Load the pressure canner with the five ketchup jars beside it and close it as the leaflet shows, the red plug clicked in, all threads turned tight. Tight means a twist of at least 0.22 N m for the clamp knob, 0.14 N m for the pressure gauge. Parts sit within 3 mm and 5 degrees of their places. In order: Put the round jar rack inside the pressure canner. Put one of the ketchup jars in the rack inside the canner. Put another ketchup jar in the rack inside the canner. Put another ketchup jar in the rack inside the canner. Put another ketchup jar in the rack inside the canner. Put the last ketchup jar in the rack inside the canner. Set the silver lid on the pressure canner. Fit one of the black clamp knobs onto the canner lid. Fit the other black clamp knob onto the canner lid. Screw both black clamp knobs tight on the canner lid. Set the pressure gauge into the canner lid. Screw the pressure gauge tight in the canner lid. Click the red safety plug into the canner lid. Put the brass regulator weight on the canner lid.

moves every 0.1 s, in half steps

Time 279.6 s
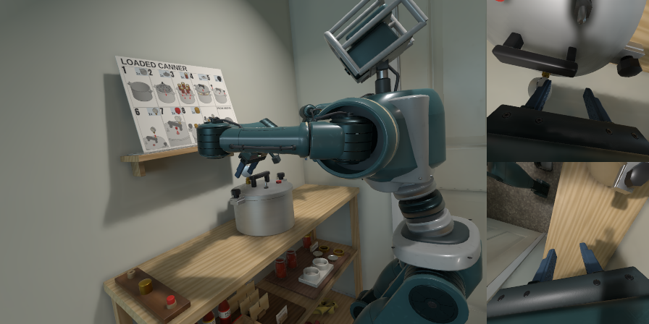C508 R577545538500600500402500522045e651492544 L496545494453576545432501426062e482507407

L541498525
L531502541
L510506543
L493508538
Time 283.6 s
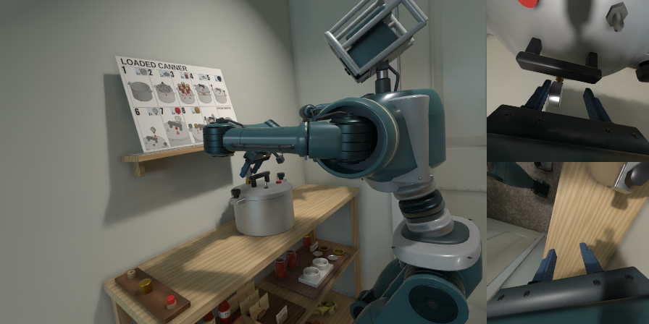C508 R577545538500600500402500522045e651492544 L499547500453576545432501426063e484507413

L476500470
L468500480
L467502490
L468502503
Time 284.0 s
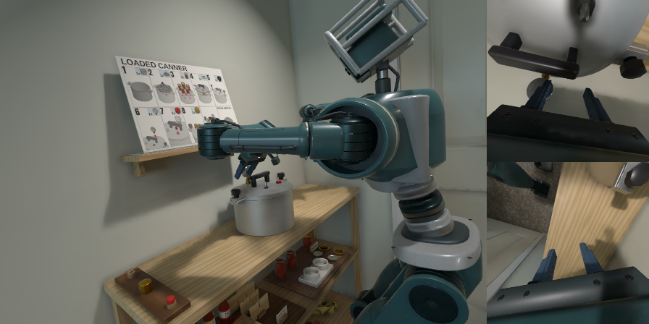C508 R577545538500600500402500522045e651492544 L494547495453576545432501426062e482507406

L469500512
L470500516
L476500511
L494498500
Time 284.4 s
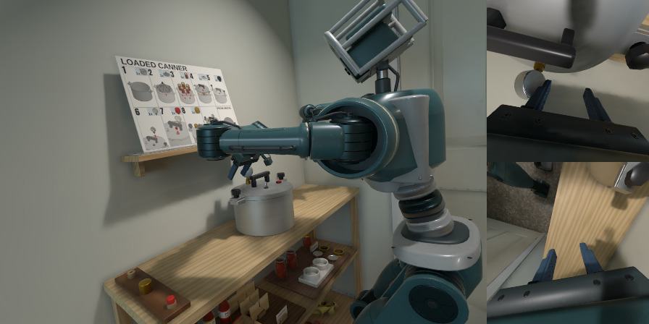C508 R577545538500600500402500522045e651492544 L487547498453576545432501426062e481508405

L516496488
L534494483
L545494482
L550494492
